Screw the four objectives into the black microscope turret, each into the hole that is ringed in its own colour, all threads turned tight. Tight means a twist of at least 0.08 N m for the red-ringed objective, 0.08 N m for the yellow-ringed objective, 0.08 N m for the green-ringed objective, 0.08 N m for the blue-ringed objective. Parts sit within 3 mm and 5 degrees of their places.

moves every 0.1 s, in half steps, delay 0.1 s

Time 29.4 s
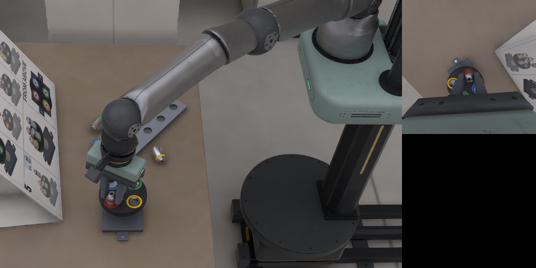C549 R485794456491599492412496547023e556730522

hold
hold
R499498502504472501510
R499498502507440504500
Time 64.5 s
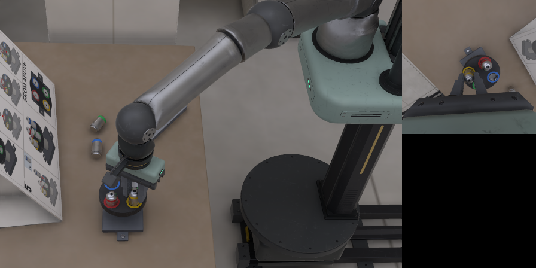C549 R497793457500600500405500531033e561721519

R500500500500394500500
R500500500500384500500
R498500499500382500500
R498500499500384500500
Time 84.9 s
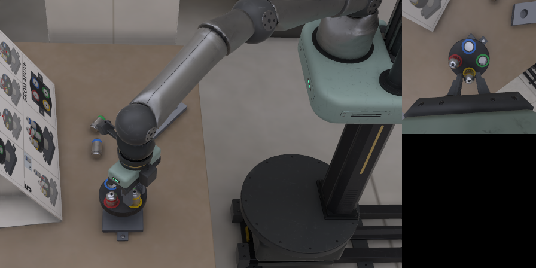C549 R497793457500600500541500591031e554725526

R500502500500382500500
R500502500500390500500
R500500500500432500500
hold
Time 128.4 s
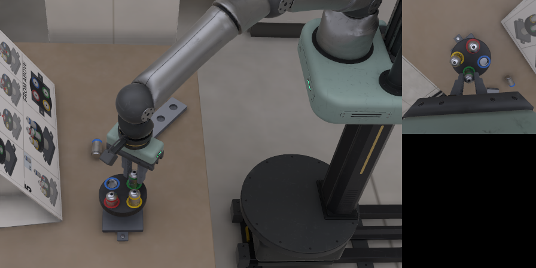C549 R497792469500600500412501548023e560708528

R500500500500502500510
R500500500500502500509
hold
hold
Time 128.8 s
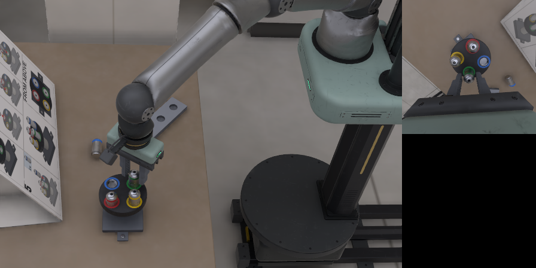C549 R497792469500600500413501549032e560708528

hold
hold
R500486500
R499468502500494500500
R499452504499468502500
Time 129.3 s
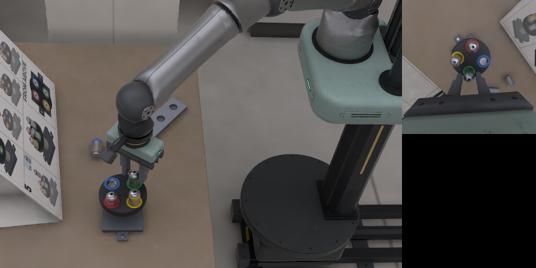C549 R497789469500600500412501547032e561706528

R496448507498442506500
R489464515495426515500e502448539
R484484524492418523500
R479494531493416529500
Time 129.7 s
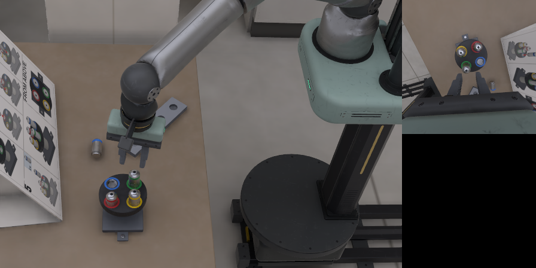C549 R494781473491599494400491497032e562696536

R479500531495418534500
R479502533498418537500
R477504537502420539500
R477506537506420540500
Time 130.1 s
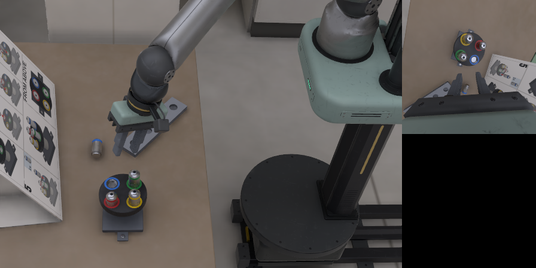C549 R489782480471594481428466440032e563685548

R476508534511420537500e487484559
R475510536514418534500
R475510538517418533500
R475512538520418530500
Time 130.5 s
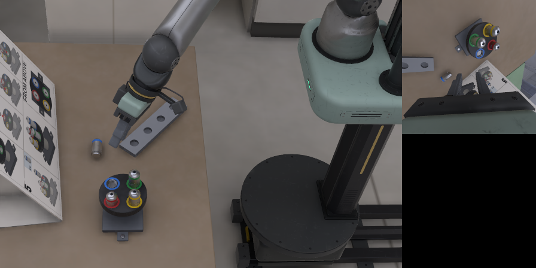C549 R484783488462587469487461409032e559683561

R475516538521418526500
R474520540521416520500
R474520540520414517500
R473520537516412514500
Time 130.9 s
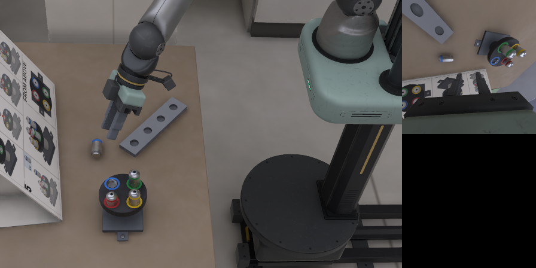C549 R479787496471587460551479417032e547693580

R475522536513412513500
R475528536508412513500e453608571
R479532533504412514500e460612552
R480540527499416515500e469606530
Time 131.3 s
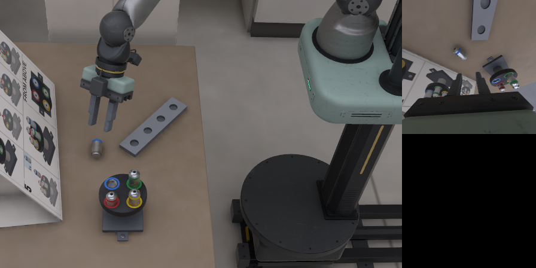C549 R473793504491588454594491466032e537716596

R487542519497426516500e477590511
R495540509496446511500
R499530504496466507500
R500516500499484504500
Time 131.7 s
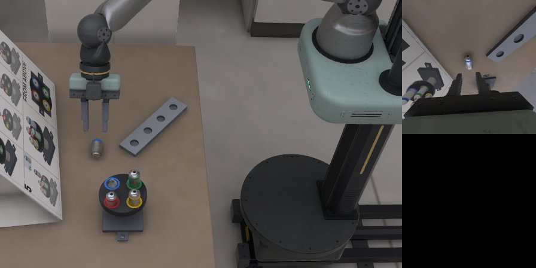C549 R472801507505587450600499508032e533732597

R500506500499496502500
hold
R500500500
hold
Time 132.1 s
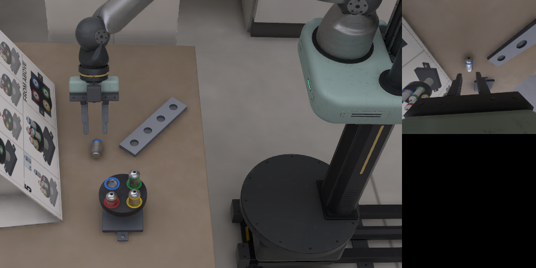C549 R472802507505586450600500510032e533732597

hold
R501512496500502500510
R503524492502506501500
R503542491502508501500
R503552492500506500500
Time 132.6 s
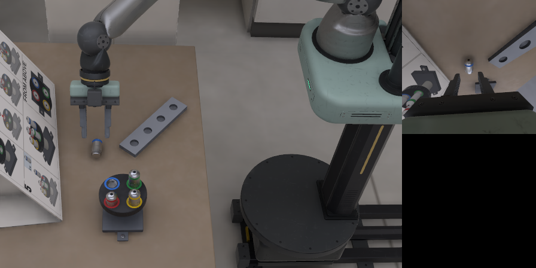C549 R472807506503587451600500506042e533733596

R503546497500504500500
R500530500
R500516500
hold
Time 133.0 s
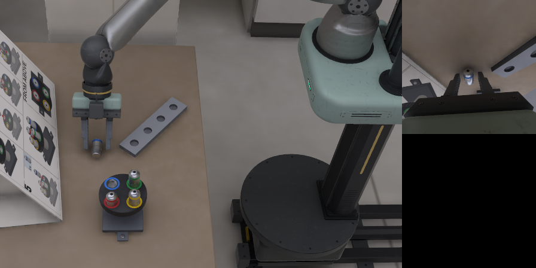C549 R472814505502587451600500504042e533737595

hold
hold
hold
R500500500500500500472
hold
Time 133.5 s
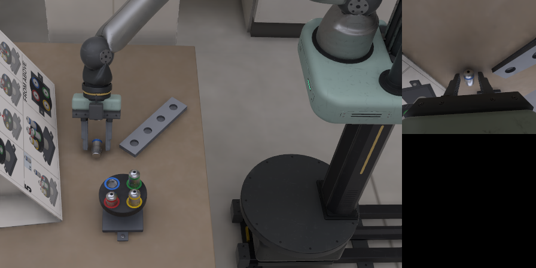C549 R472814505502587451600500504025e533737595

hold
hold
R500496500
R500484500
R500468500499498502500
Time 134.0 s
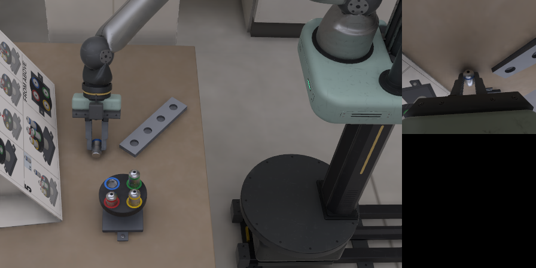C549 R472813505502587451600500504023e533736595

R502440501502492513500
R504416495506484527500e512434515
R512404477512472546500
R521406454520460561500
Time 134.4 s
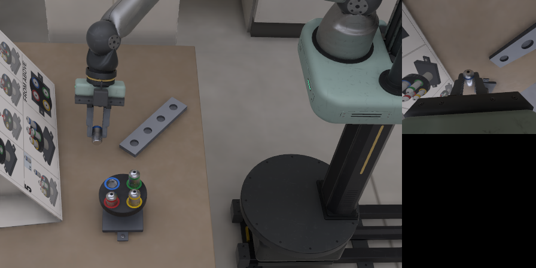C549 R473797503490588454596520517023e536722597

R528414440527454570500
R531426437533454572500e546384431
R531440437540454570500
R531454437548456566500
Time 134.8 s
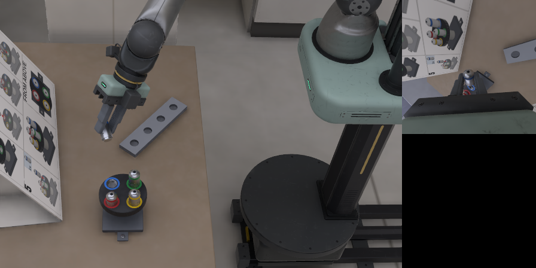C549 R480780490457584467562554557023e545697583

R529470438555460562500e546448391
R526484439560462560500
R522500440565466557500
R519512443569472554500
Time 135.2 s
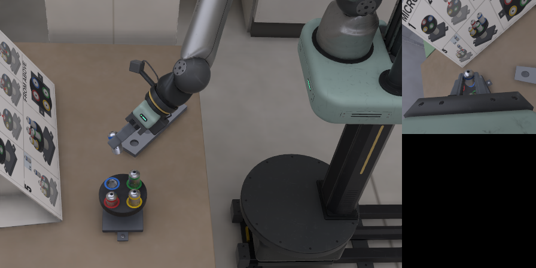C549 R486776476429568484516538591023e554690558

R503536453563478546500
R488554467554484535500e500568411
R482552484533492521500
R485536495514498509500
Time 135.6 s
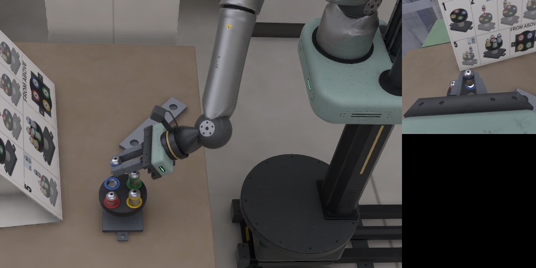C549 R485786468414551497498502600023e556701539

R491518503
hold
hold
hold
hold
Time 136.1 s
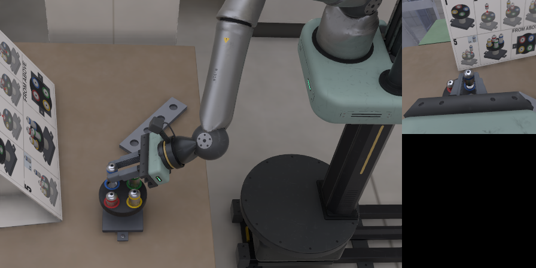C549 R483788468413550498498500600023e555703538

R500506500
R500510500501500503500
R499514497
R500514500
R500512500
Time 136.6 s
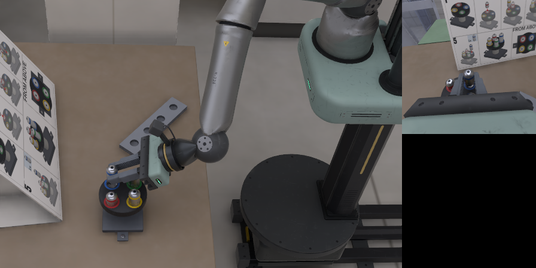C549 R483790468413549498498500600023e555705537

R500510500
R501506498
hold
hold
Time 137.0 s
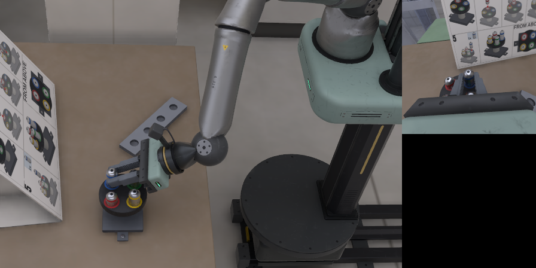C549 R483792468413549498498500600023e555706536

R500502500500500500510
R500502500500500500509
hold
hold
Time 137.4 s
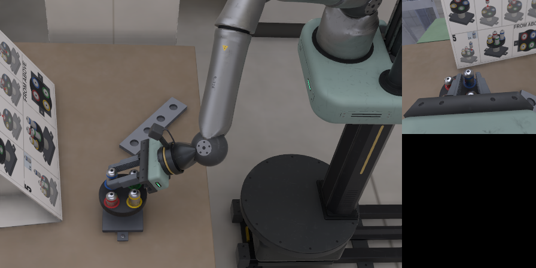C549 R483792468413549498498500600032e554706536

R500498500500498494500
R500498500501496484500
R501498503502492467500
R501500503505484447500e474486559
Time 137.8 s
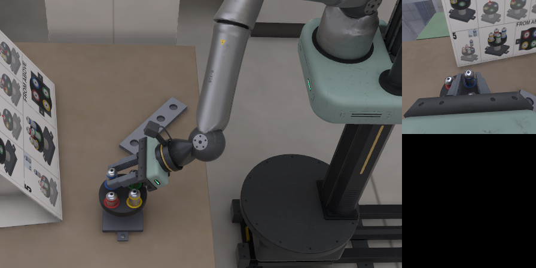C549 R484792468420560496495499600032e553704540

R500496500507480433500
R500496500510480430500e457540549
R503496497512478432500
R502498501511480441500
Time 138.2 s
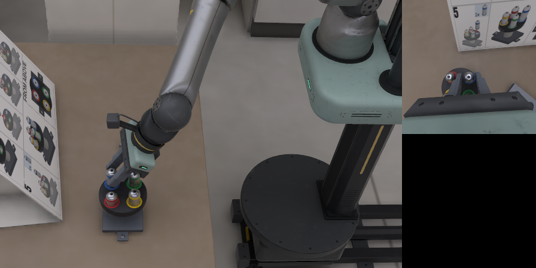C549 R484791468460592493479498598032e545711550

R503498499511484449500
R503498497512486456500
R502500501512488464500
R502500501508492475500
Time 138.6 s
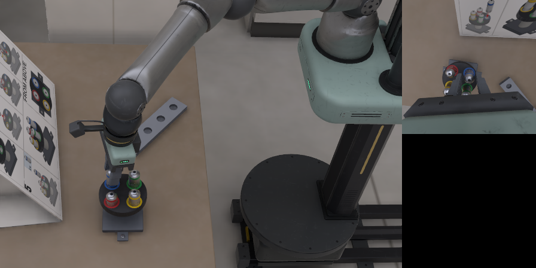C549 R484790468494600498468500595032e545727538

R501500503504496489500
hold
hold
hold
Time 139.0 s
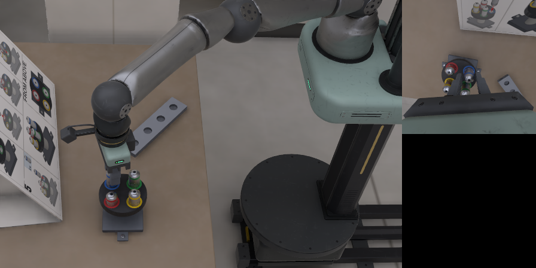C549 R485791468500600500466500594032e547731534

R498500499500500500500
hold
hold
R500500500500528500485
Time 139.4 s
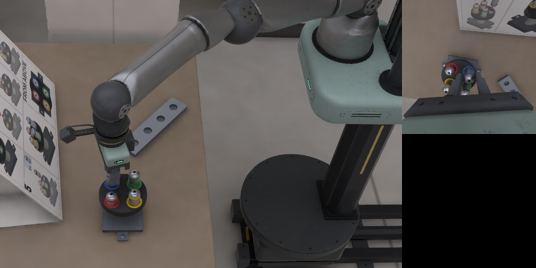C549 R484791468500600500466500594032e548732533

R500500500500558500500
R500500500500586500500
R500500500500606500500
R500500500500614500493
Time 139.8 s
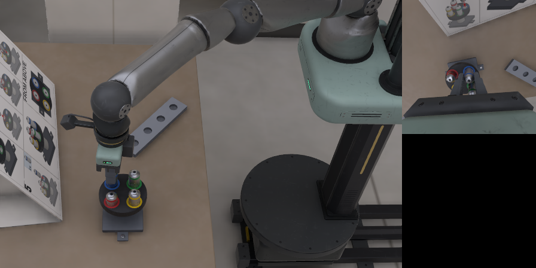C549 R484791468500600500527500596023e548731533

R500500500500616500504
R500500500500618500500
R500500500500618500500e498506499
R500500500500616500500
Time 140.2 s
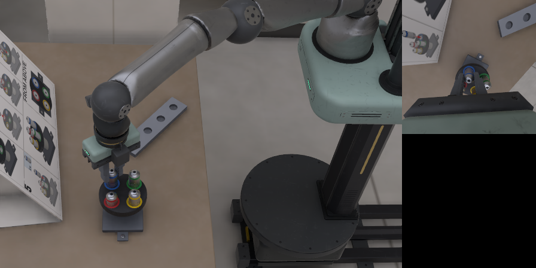C549 R484791468500600500592500540023e548731532

R500500500498616499500
R500502500498618499500
R500502500500616500500
R500502500500616500500
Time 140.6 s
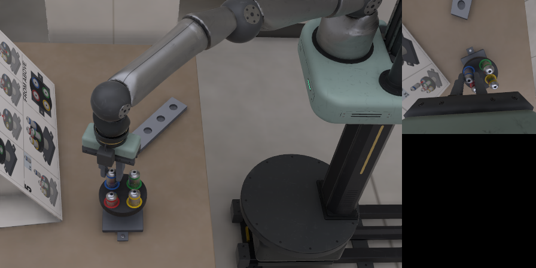C549 R485791468500600500589500454023e548730532

R500502500500618500500
R498502499500618500500
R498502499500618500500
R500502500500616500500
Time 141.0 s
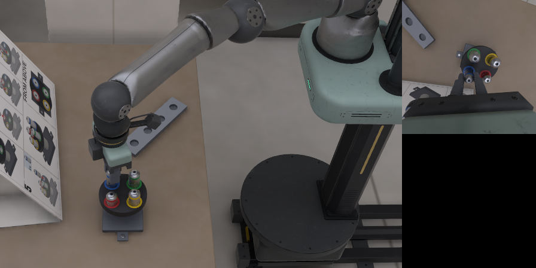C549 R485791468500600500519500402023e549730531

R500502500500616500500
R500502500500616500500
R500502500500618500500e498504499
R500502500500618500500
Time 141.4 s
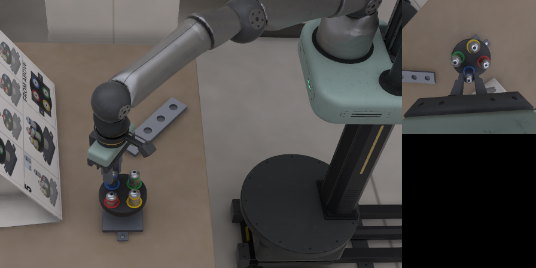C549 R485791468500600500436500424023e550729531

R500502500500616500500
R500502500500616500500
R500502500500618500500
R500504500500618500500
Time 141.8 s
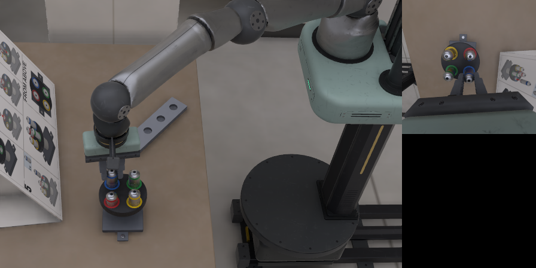C549 R485791468500600500400500502023e550729530

R500504500500608500500
R500504500500568500500
hold
hold
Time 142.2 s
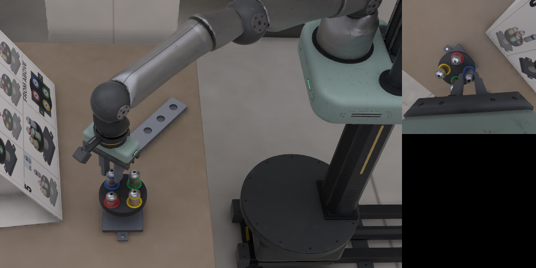C549 R484791468500600500415500552023e551729530

hold
R500500500500500500500
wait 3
R500502500500472500510
R500502500500440500508
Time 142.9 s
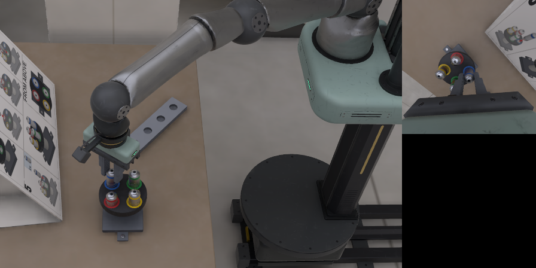C549 R485791468500600500411500545028e551729530

R500502500500414500500
R500500500500394500500
R500500500500384500500
R498500499500384500500
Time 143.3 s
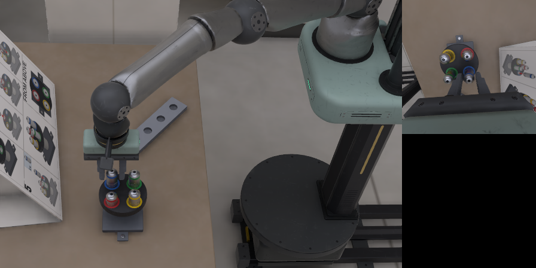C549 R485791468500600500404500471031e550729530

R498500499500384500500
R500500500500382500500
R500500500500382500500
R500498500500384500500
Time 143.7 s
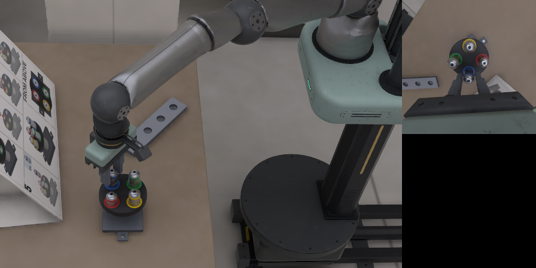C549 R484791468500600500463500407031e550730530

R500500500500384500500
R499500502500384500500e495502509
R500500500500384500500
R500500500500382500500
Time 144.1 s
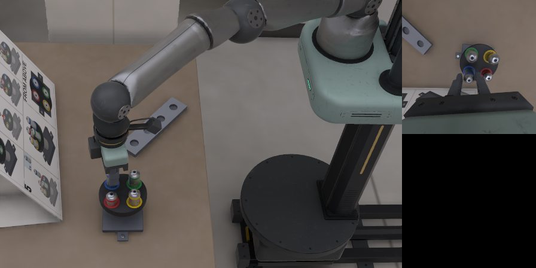C549 R484791468500600500548500412031e549730532

R502500501500382500500
R500500500500384500500
R500500500500384500500
R501500498500382500500
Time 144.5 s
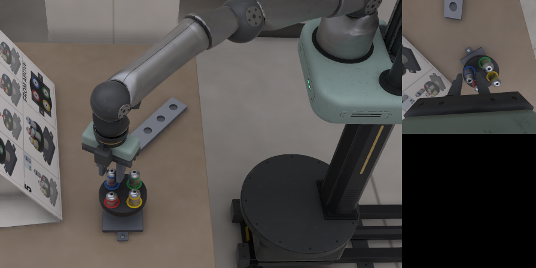C549 R484791468500600499599500483031e549730532

R500500500500384500500
R500500500500384500500
R500500500500384500500e498508506
R500500500499382502500
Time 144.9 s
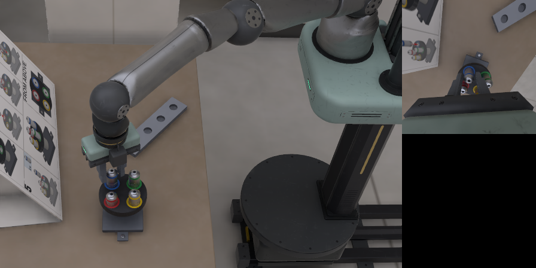C549 R485791468501600500575500566031e549732532

R499500502500382500500
R500498500500384500500
R501500498500384500500
R500500500500392500500
